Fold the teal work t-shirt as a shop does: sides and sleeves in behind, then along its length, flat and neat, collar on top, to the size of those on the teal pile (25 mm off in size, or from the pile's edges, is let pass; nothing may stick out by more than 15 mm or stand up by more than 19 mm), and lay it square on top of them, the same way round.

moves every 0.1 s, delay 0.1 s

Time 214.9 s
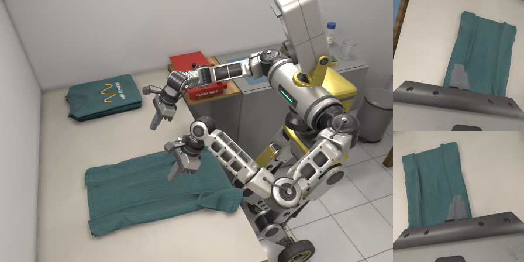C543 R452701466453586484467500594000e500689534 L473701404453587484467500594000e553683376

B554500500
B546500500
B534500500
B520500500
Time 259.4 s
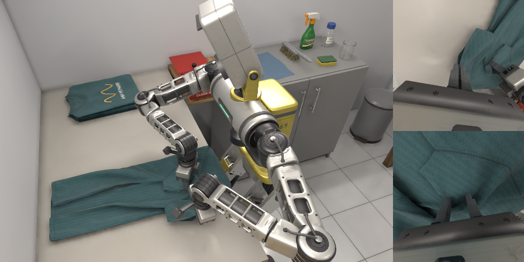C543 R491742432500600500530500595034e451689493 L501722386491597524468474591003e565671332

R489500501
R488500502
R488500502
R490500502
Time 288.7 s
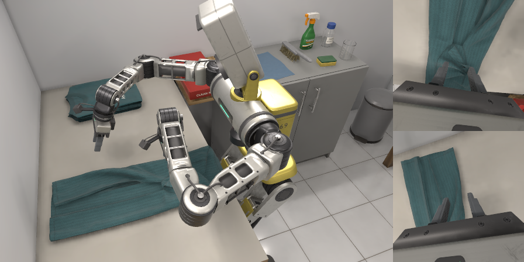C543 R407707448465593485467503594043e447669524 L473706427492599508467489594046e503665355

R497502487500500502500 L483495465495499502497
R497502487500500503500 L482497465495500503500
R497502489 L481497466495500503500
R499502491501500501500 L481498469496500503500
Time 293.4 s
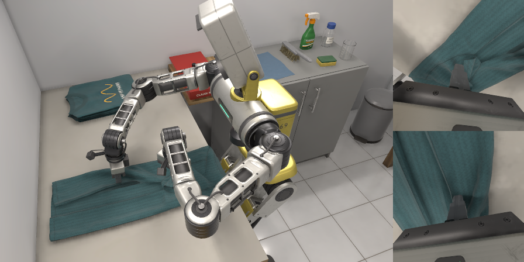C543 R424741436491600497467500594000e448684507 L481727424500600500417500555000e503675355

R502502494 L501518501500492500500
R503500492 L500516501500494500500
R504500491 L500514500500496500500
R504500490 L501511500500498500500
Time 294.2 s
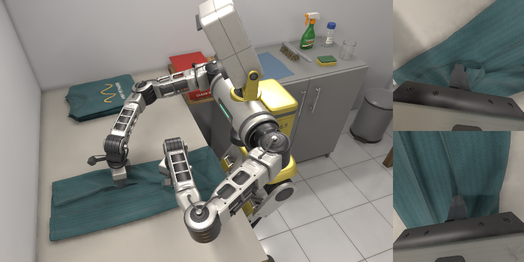C543 R427740430491600497467500595000e448683502 L482738424500600500410500543000e504681355

R484466503499500504500 L493500504
R476467506498500505500 L489500505
R471473507498500506500 L485500506
R475481506498500505500 L482500508
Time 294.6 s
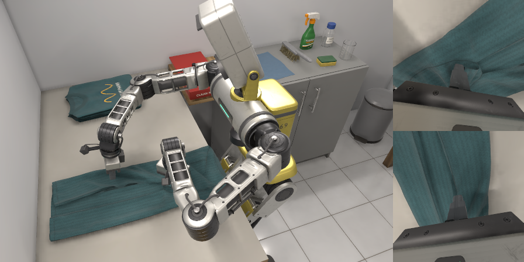C543 R418726432485599495467500594000e447676504 L478739426500600500410500543000e501681358

R483489504499500504500 L483500508
R491495502 L490500505
R497498501
hold
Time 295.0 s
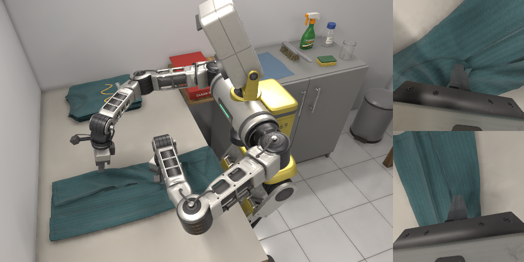C543 R412722433480598494467500594000e446674505 L472739428500600500410500543000e499681361

hold
R500501500
L498500500
R499500501 L495500502
R497499501499500501510 L492500504
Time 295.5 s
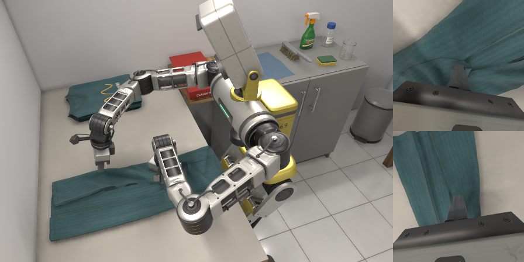C543 R412722433480598494467500594000e446674505 L472738428500600500410500543000e498681362

R494497502499500502507 L489500505
R492497504499500503500 L487499506
R489496505499500504504 L486499507
R487495506498500505508 L485499506
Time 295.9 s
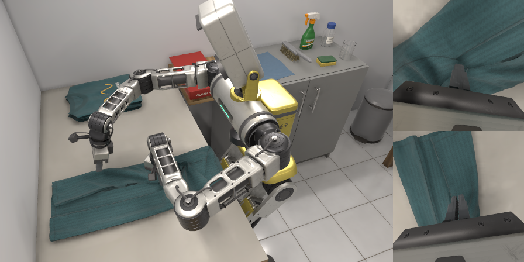C543 R409721435477597492467500595004e446674507 L467738431500600500410500543000e496681366

R484494506498500506500 L486498506
R482494506498500507506 L489497505
R481495506497500507500 L494495502500501501500
R480496507497500507505 L498491500500502501500
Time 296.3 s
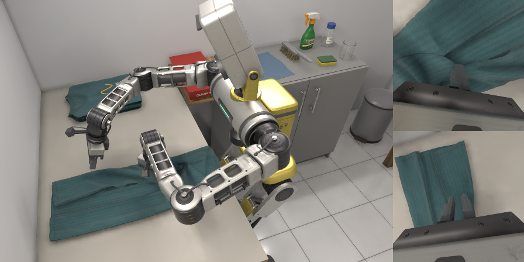C543 R402718437468594489467500594018e446673511 L461737433500600500410500544000e494680369

R480496507497500507500 L500485499500503500500
R480497506498500508505 L500480496500505500510
R479498505498500508500 L501475492500507500508
R479498504497500507505 L503472488500509500511e505482489
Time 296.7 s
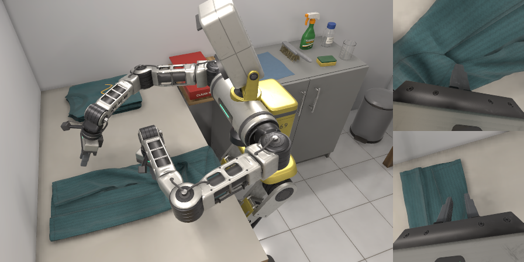C543 R393717440457589486467500594028e446673514 L461730432499600500413500549010e494676367

R479499505497500507500 L505472483500511500500e508483486
R479499505497500507505 L506474480500512500509e511485483
R480500504498500507500 L507477478500513499500
R481501503498500507503 L509480476500514499508
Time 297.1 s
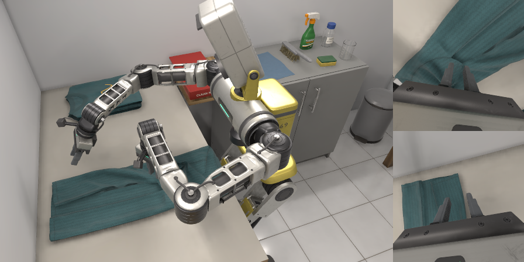C543 R383716442448584482467500594038e446674516 L463718424499600500423499563023e498669360

R482501502498500506500 L511482474500514500500
R485501502498500505500 L510486474500513500506
R489500501498500504500 L509490477499511500500
R491501502499500503503 L508494483499509500500
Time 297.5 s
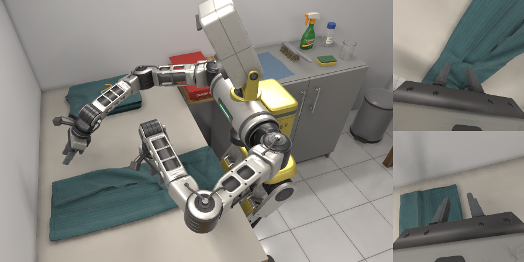C543 R376716444441578480467500595041e446676516 L468711413500600500437500578037e506666352

R494500501 L506497488500506500500
R497500500500500501500 L503498493500503500500
L501499497
hold
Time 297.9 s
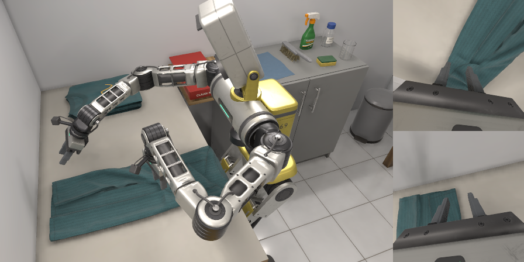C543 R374716444439577479467500594044e446676516 L470709409499600500444500583037e509666349

R500501500
hold
hold
hold
L498500498
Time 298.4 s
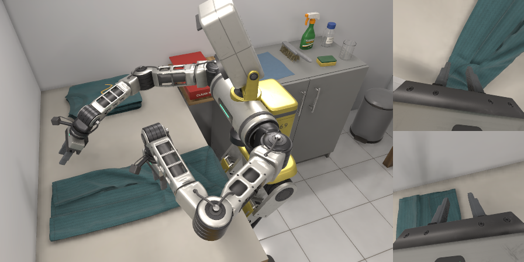C543 R374717444439577479467500594044e446676516 L470709408499600500444500583037e509666349

R500500499 L494500497499501501503
R499500499499500501500 L489500494498502502500
R499501498 L485499491498502503500
R498502498 L479499487497502505500
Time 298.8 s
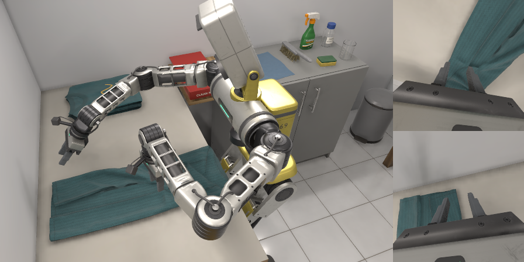C543 R374717443439576479467500595044e447676516 L465709406497600498445500584040e509666349

R498501497500500501500 L473499484496503506500
R498502497 L468499483495504507500
R497502496500500502500 L465500482495504509503
R497502496499500502500 L463501482495504510500
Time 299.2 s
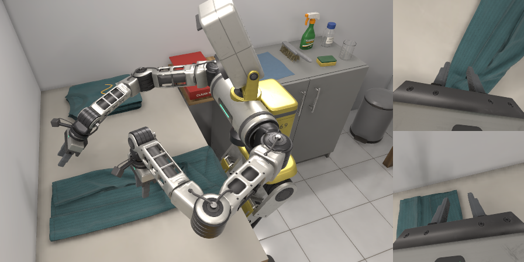C543 R372718442437575479467500595044e446677514 L452709399486599492450500587043e508665350

R497503495 L463501483495504510500
R497503495499500502500 L462502484495504510500
R498502495 L462503484495504510500
R498503496500500501500 L461504485495504510500
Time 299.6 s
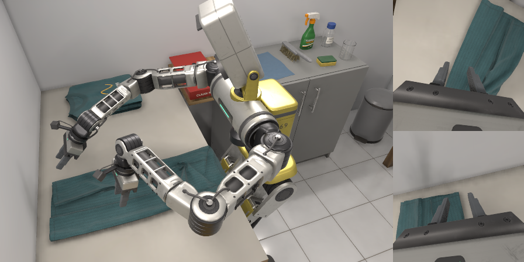C543 R371719440436573478467500594044e447678512 L435710391471595486455500589043e505666352

R497503496500500501503 L461505486495504511503
R497504495500500502500 L461506486495504511500
R498503495499500502500 L461507487495504511500
R498503496 L461508488495504511500
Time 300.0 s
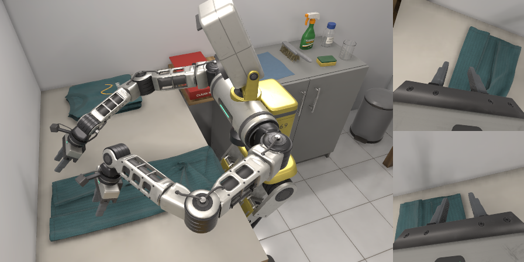C543 R370720438434572477467500594047e447679510 L417712385455587481461500592046e502668356

R497504496500500501500 L461509490496503511500
R498504495500500501500 L461511490496503511500e490506512
R498503496499500501500 L462513491496503511500
R498502497499500501500 L466512493497502510500
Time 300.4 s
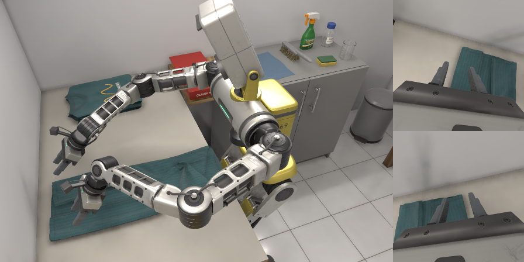C543 R369722436433570477467500594047e447680508 L400717380441578478465501594046e498672361

R499502497500500501500 L471512495498501509500
R499502497 L476512497498501507500
R499502498 L482510498499501505500
L488507499499500503500
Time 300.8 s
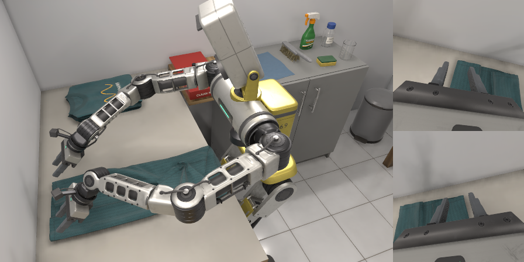C543 R369723435432570477467500595047e447680507 L389722379433571477467500594046e494676367

L493504500499500502500
L497502500
hold
hold
